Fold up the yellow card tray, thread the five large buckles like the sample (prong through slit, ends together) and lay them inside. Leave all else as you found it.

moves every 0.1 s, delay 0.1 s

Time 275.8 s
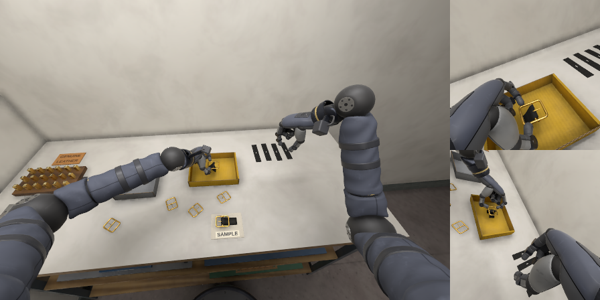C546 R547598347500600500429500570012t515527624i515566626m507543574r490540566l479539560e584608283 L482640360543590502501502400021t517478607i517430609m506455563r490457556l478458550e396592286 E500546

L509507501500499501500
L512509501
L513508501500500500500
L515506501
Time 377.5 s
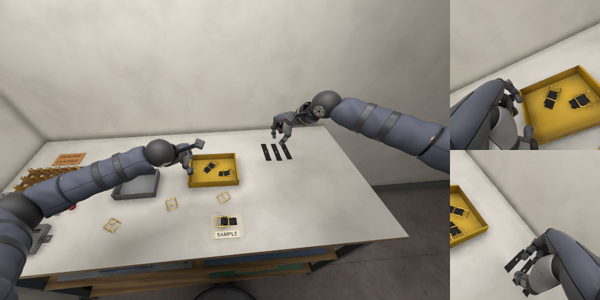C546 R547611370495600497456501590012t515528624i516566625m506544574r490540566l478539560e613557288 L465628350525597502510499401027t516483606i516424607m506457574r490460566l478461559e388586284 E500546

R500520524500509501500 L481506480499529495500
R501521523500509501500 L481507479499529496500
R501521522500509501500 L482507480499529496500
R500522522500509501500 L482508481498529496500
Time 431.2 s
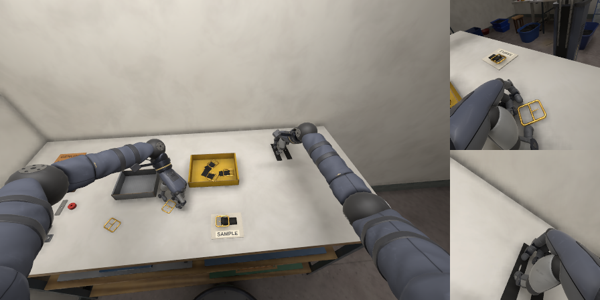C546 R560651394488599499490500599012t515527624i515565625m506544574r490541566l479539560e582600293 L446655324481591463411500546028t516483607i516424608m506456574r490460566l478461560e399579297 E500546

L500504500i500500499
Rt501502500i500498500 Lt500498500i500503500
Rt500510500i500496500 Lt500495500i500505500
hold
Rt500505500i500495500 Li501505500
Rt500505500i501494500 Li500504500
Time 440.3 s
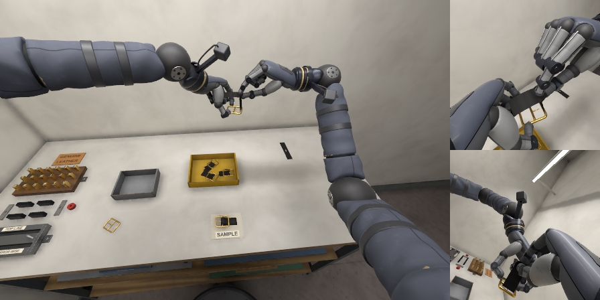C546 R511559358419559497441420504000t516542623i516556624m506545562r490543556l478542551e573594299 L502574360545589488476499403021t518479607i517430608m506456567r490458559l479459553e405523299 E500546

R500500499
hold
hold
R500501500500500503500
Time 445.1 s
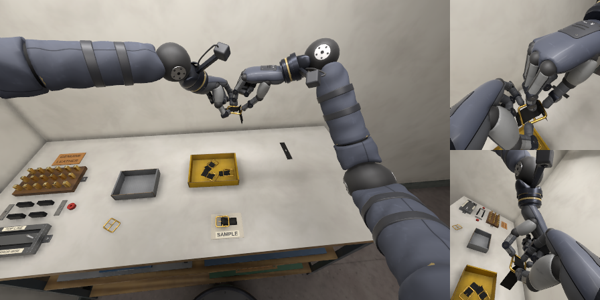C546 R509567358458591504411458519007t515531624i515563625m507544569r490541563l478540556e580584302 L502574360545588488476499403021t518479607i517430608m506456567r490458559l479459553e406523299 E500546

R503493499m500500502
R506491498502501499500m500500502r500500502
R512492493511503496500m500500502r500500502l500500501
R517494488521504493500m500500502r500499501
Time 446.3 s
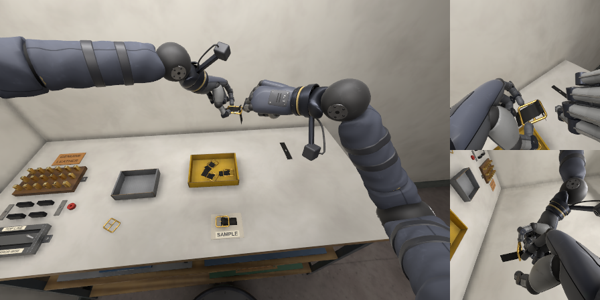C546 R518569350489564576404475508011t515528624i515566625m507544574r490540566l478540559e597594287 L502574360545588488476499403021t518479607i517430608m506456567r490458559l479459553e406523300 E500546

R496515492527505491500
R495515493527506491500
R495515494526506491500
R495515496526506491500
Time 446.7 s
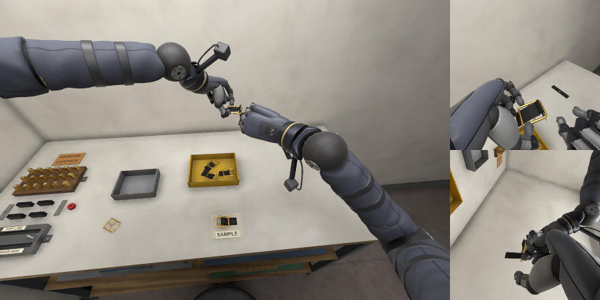C546 R517574347503530595401485508011t515528624i515566625m507544574r490540566l478540559e598605276 L502574360545588488476499403021t518479607i517430608m506456567r490458559l479459553e406523300 E500546

R493515497527506491500
R492515499527506491500
R491514501527506491500
R491513503527506491500
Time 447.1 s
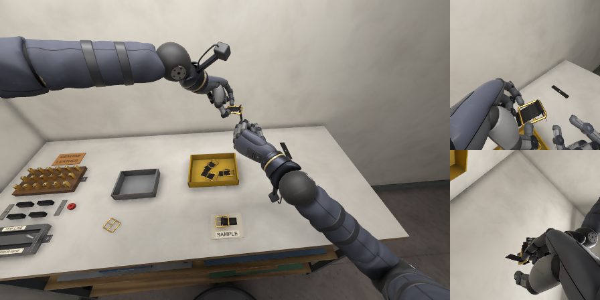C546 R514579347513490599401494512011t515528624i515566625m507544574r490540566l478540559e592618261 L502574360545589488476499403021t518479607i517430608m506456567r490458559l479459553e405523300 E500546

R489510506527506491500
R487508509527506491500
R487504511522505493500
R488502511515504494500
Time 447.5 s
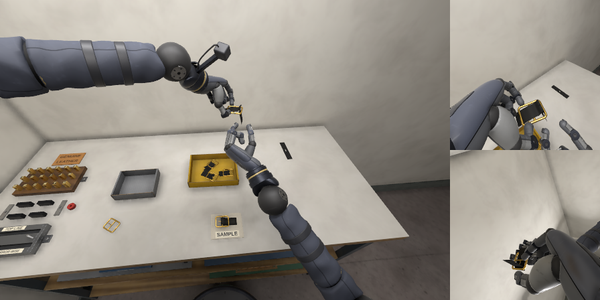C546 R509582349517452586402501520011t515528624i515566625m507544574r490540566l478540559e572631245 L502574360545589488476499403021t518479607i517430608m506456567r490458559l479459553e405523300 E500546

R493499507508502497500
hold
hold
hold
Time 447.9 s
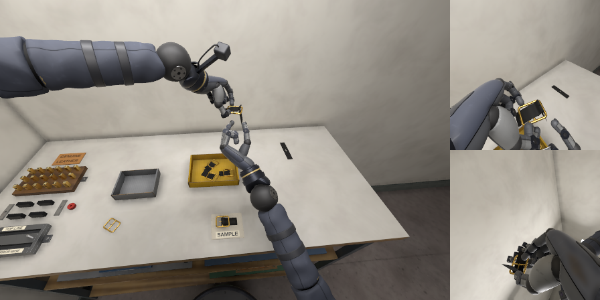C546 R507582351517443580403502523011t515528624i515566625m507544574r490540566l478540559e556634240 L502574360545588488476499403021t518479607i517430608m506456567r490458559l479459553e406523299 E500546

hold
hold
R499500500
hold
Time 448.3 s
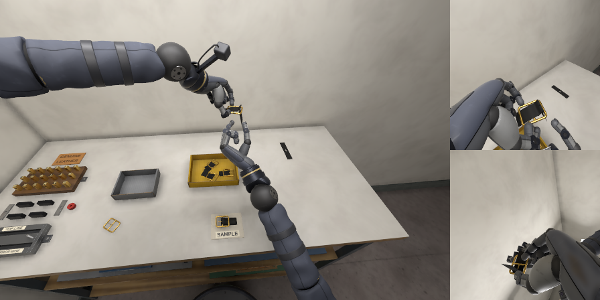C546 R507581351517443580403502522011t515528624i515566625m507544574r490540566l478540559e557634240 L502574360545588488476499403021t518479607i517430608m506456567r490458559l479459553e406523300 E500546

R500499500
hold
hold
hold
R501495506500500499500 Lt500496497i500505498m500500501l500500501
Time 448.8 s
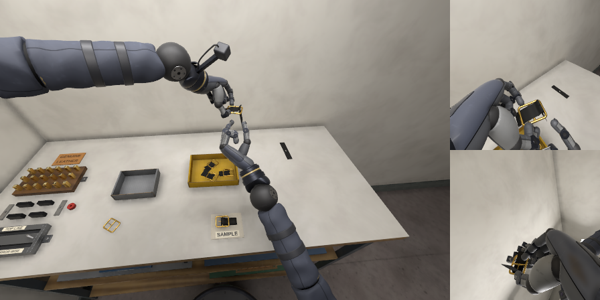C546 R507581352517443580403502522011t515528624i515566625m507544574r490540566l478540559e557634241 L502574360545588488476499403021t518479607i517430608m506456567r490458559l479459553e406523300 E500546

R503489512499501499500 Lt500493497i501508497m500500499r500500499l500500499
R503488514499501499500 Lm500499498r500499498
R502491511 Lm500500497l500499498
R502494506 Lt500493497i501509497m500499498r500499498
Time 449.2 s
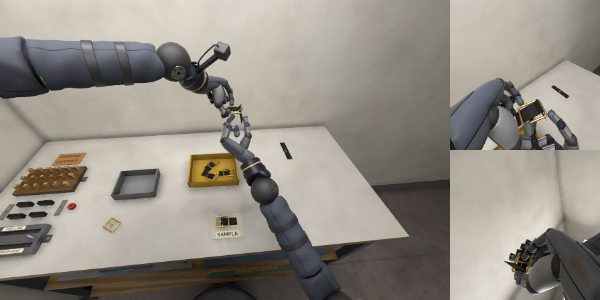C546 R508578356517443581403503523011t515528624i515566625m507544574r490540566l478540559e562632248 L502574360545589488476499403021t518478607i517430608m506456566r490458558l478459553e406523299 E500546

Lm500499498l500499499
hold
hold
hold
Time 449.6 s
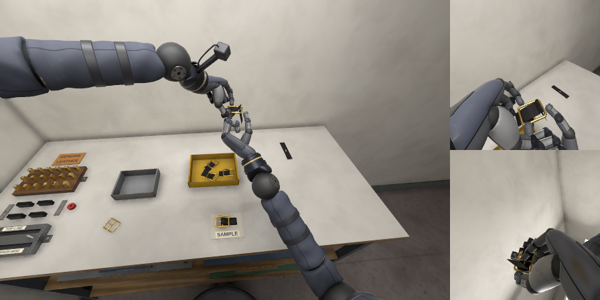C546 R508576357517443581403504523011t515528624i515566625m507544574r490540566l478540559e564631251 L502574360545588488476499403021t518478607i517429608m506455563r490457557l478458551e406523300 E500546

hold
R500501500
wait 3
Rt500504500i500496500
hold
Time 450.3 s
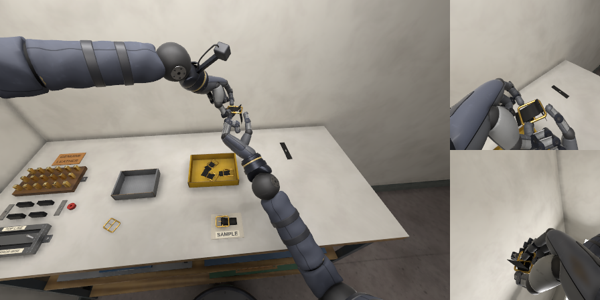C546 R508576357517443581403504523011t515528624i515566625m507544574r490540566l478540559e563631251 L502574360545588488476499403021t518478607i517429608m506455563r490457557l478458551e406523300 E500546

Rt500504500i500496500
Rt500503500i501495500
Rt500503500
Rt500503500i501495500
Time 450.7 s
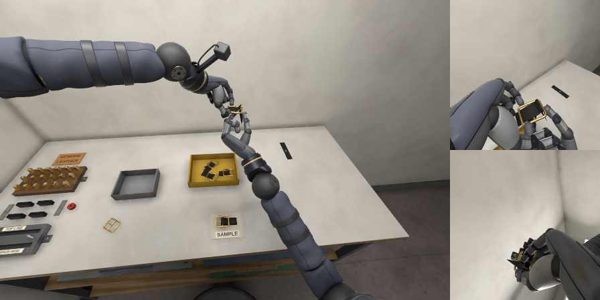C546 R508576357517443581403504523004t515533624i516561625m507544574r490540566l478540559e563631251 L502574360545588488476499403021t518478607i517429608m506455563r490457557l478458551e406523300 E500546

Rt500503500i500495500
Rt500503500i500495500
Rt500504500i501495500
hold
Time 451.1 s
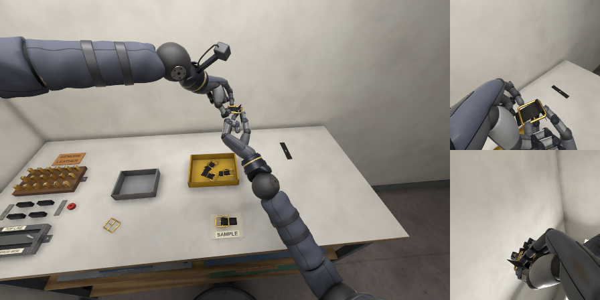C546 R508576357517443581403504523000t515536624i516555626m507544574r490540566l478540559e563631251 L502574360545588488476499403021t518478607i517429608m506455563r490457557l478458551e406523300 E500546

Rt500504500i501495499
Rt500504500i501494498
Rt499505500
Rt499507500
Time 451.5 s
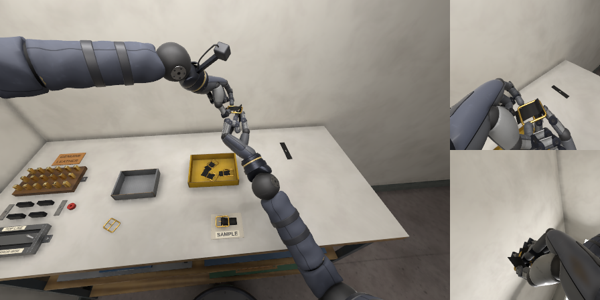C546 R508576357517443581403504523000t515538625i517552626m507544574r490540566l478540559e563631251 L502574360545588488476499403021t518478607i517429608m506455563r490457557l478458551e406523300 E500546

Rt500506498
R501500500500499499500t501509496i501491497m500500497r500500497l501500498
R501500499499498495500 Lt499493498i502510496
R502501499498497492500m500500497r500500497l501500497
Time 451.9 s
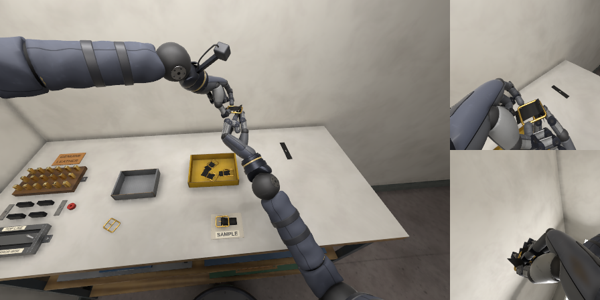C546 R508576357516443581403504523000t514539625i517552626m507544573r490540565l478540558e565631251 L502574360545588488476499403021t518478607i517429608m506455563r490457557l478458551e406523300 E500546

R504501499498497491500m500500497r500500497
R504501499498496491500m500500497r500500497l500500498
R503501499498495489500m500500497r500500497l500500498
R503502499498494488500m500500497r500501498l500501498
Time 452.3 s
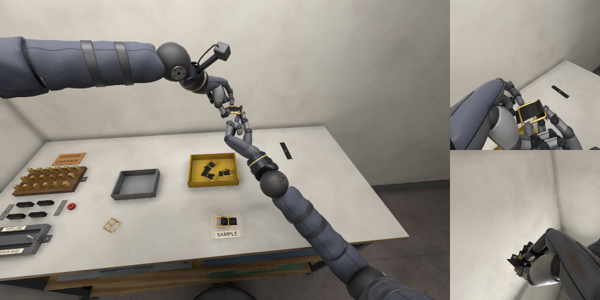C546 R509577357505444583403517518000t514538625i517551625m507544569r490540561l479540555e582624259 L502574360545589488476499403021t517478607i517430608m506455563r490457557l478458551e405523299 E500546

R503503499498495492500
R502503499499496496500r500501499l500501499
Rm500501499r500501499
R500500500
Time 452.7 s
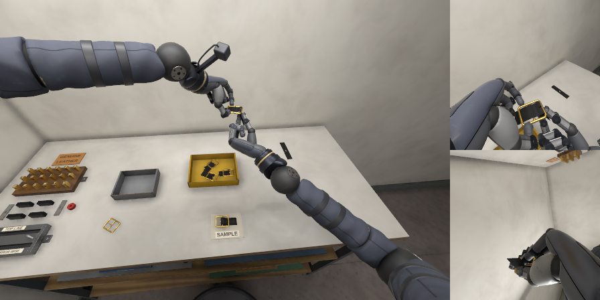C546 R509578356493446584405529510000t514538625i517551625m507544566r490541559l479541553e596614265 L502574360545589488476499403021t517478607i517430608m506455563r490457557l478458551e405523299 E500546

Rr499501499
hold
R500500500500499501500
R496500501501499504500
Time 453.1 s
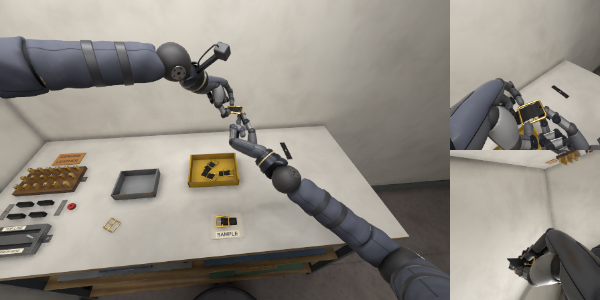C546 R509578357492446584405530510000t514538625i517551625m507545565r490542558l478541553e596613265 L502574360545588488476499403021t517478607i517430608m506455563r490457557l478458551e406523300 E500546

R492499501501500509500
R490499501501500512500
R490498501501500513500
R491498502501500512500
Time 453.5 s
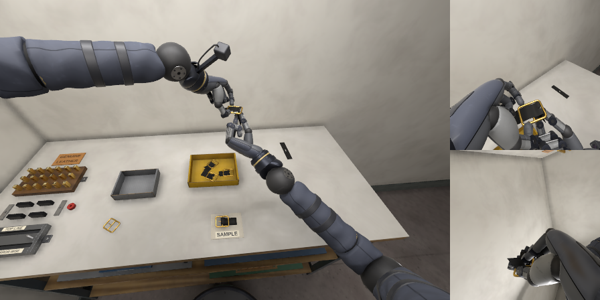C546 R507578357497445583402518509000t514538625i517551625m507545565r490542558l478541553e586621261 L502574360545589488476499403021t517478607i517430608m506455563r490457557l478458551e405523299 E500546

R492497502501500510500
R494498501501500506500
R496498501
R498499501
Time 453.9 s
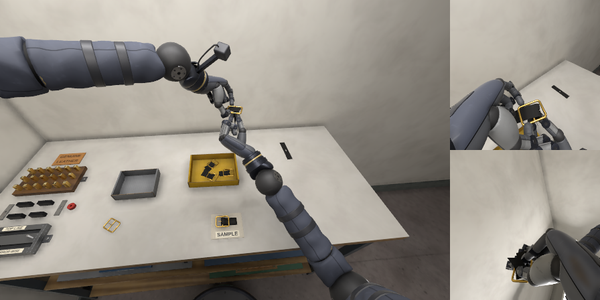C546 R504577358505444583400504509000t514538625i517551625m507545565r490542558l478541553e570629255 L502574360545589488476499403021t517478607i517430608m506455563r490457557l478458551e406523300 E500546

hold
hold
R500500499
hold
R503501499
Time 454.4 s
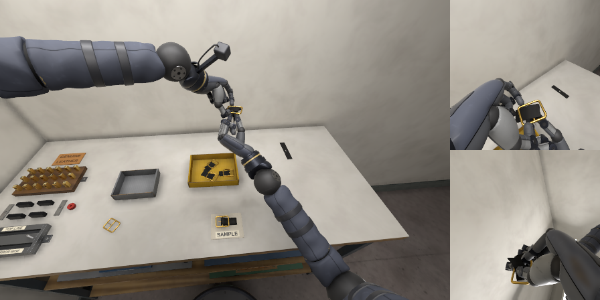C546 R503577358505444582400504509000t514538625i517551625m507545565r490542558l478541553e569629256 L502574360545589488476499403021t517478607i517430608m506455563r490457557l478458551e406523300 E500546

R507502499
R509502499500500497500
R509502498499500493500
R508500498499500491500
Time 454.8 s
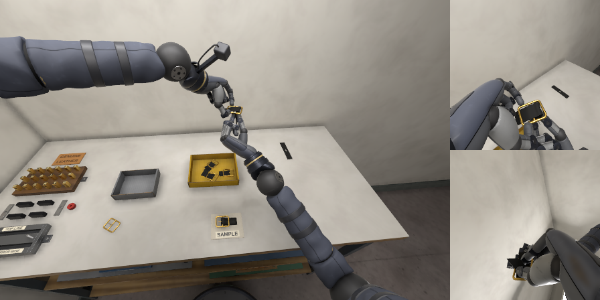C546 R506577358504444582401506509000t514538625i517551625m507545565r490542558l478541553e572628255 L502574360545588488476499403021t517478607i517430608m506455563r490457557l478458551e406523300 E500546

R508499499499500491500
R505500500499500494500
hold
hold
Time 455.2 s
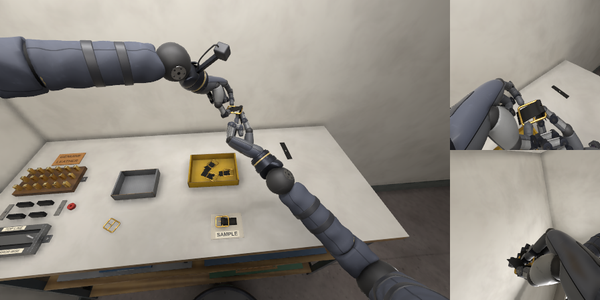C546 R508577357498445583402517509000t514538625i517551625m507545565r490542558l478541553e586621260 L502574360545589488476499403021t517478607i517430608m506455563r490457557l478458551e405523299 E500546

hold
hold
hold
hold
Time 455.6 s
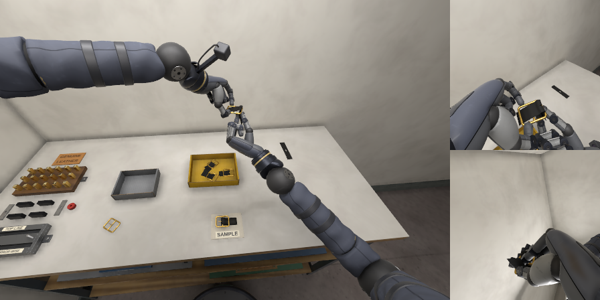C546 R508577357498445583402518509000t514538625i517551625m507545565r490542558l478541553e587621261 L502574360545588488476499403021t517478607i517430608m506455563r490457557l478458551e406523300 E500546

Re505496504
Re509493507
Re511491508
Re513488510
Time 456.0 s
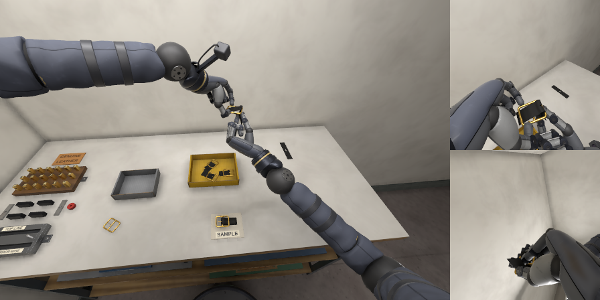C546 R508577357498445583402518509000t514538625i517551625m507545565r490542558l478541553e589620262 L502574360545588488476499403021t517478607i517430608m506455563r490457557l478458551e406523300 E500546

Re515484512
Re516482514
R499500500501500504500e503495506
R497499500501500508500e483515492
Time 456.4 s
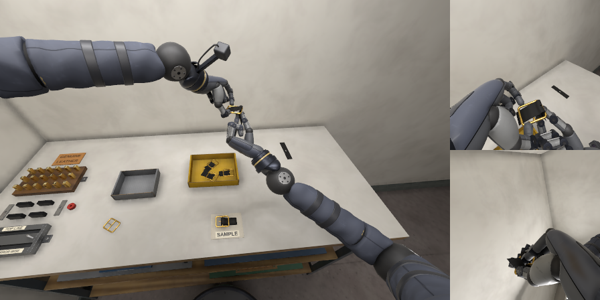C546 R508577357498444583402517509000t514538625i517551625m507545565r490542558l478541553e595614267 L502574360545589488476499403021t517478607i517430608m506455563r490457557l478458551e406523300 E500546

R495500500501500511500e471524485
R496500500501500512500e475519488
R496501500501500511500e485509497
R497500500501500511500
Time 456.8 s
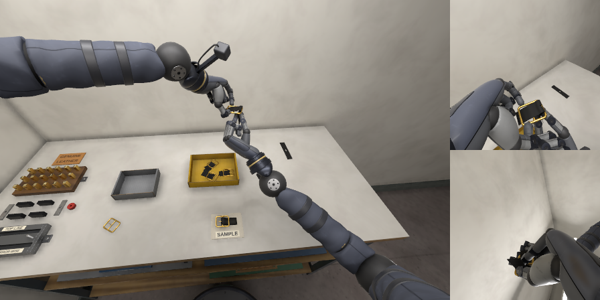C546 R507577357507444582400501509000t514538625i517551625m507545565r490542558l478541553e586621263 L502574360545588488476499403021t517478607i517430608m506455563r490457557l478458551e406523300 E500546

R497500500501500512500
R497499500502500512500
R496499500502500511500
R496499500501500511500
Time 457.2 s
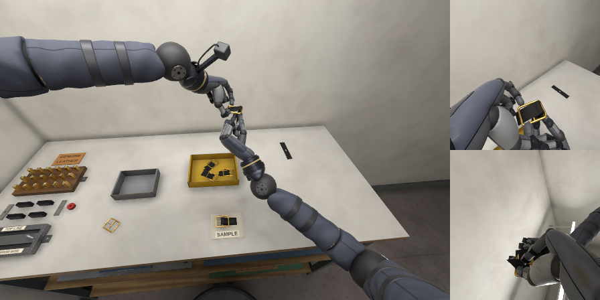C546 R506577357517444581402483509000t514538625i517551625m507545565r490542558l478541553e583621265 L502574360545589488476499403021t517478607i517430608m506455563r490457557l478458551e405523299 E500546

R496499501501500512500
R497499501501500512500
R498500500501500508500
hold
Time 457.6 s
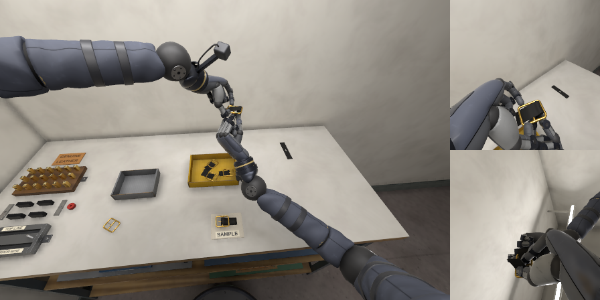C546 R505577358526447581406467509000t514538625i517551625m507545565r490542558l478541553e579621267 L502574360545589488476499403021t517478607i517430608m506455563r490457557l478458551e406523299 E500546

hold
R500500499
R499500498 Lt501493497
hold
R499500499
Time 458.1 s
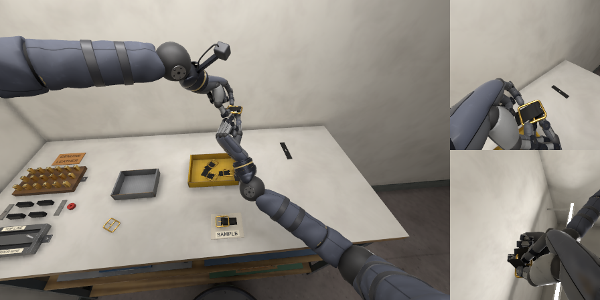C546 R505577357527447580406466509000t514538625i517551625m507545565r490542558l478541553e578622267 L502574360545589488476499403021t517478607i517430608m506455563r490457557l478458551e406523300 E500546

hold
hold
R499499500499500497500
R498499501499500495500
